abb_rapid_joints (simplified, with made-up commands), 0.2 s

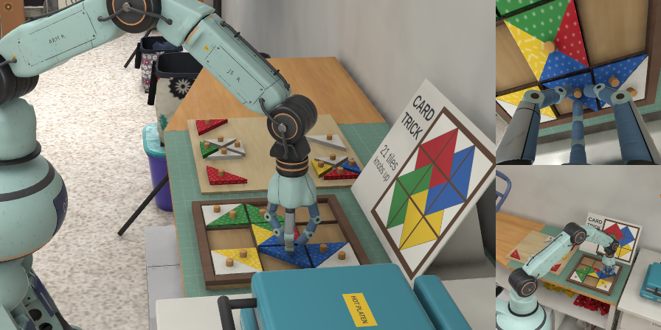R joints 30 51 72 4 51 13, 539 -315 47, 3 -1 -100, 69 -72 3, 21, tips 0 -19 146, 15 9 145, -17 9 147. Torso joints 307. Base. Camera 249 -1655 842, 14 90 -42, 99 -14 2
MoveAbsJ [30.1,50.5,71.8,4.5,51.1,13.3], v10, fine, tool0;
g_MoveTo 21.1;
Set_thumb [0.0,-18.7,146.1];
Set_index [15.4,9.3,145.1];
Set_middle [-17.0,8.6,146.6];
Set_torso [306.7];
Set_base [0.0,0.0,0.0];

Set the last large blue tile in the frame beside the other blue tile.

MoveAbsJ [30.2,48.5,71.3,4.2,53.7,13.5], v150, fine, tool0;
g_MoveTo 25.5;
Set_thumb [0.0,-19.8,146.2];
Set_index [17.4,10.3,146.1];
Set_middle [-17.0,9.6,146.5];
Set_base [-0.2,0.0,0.0];
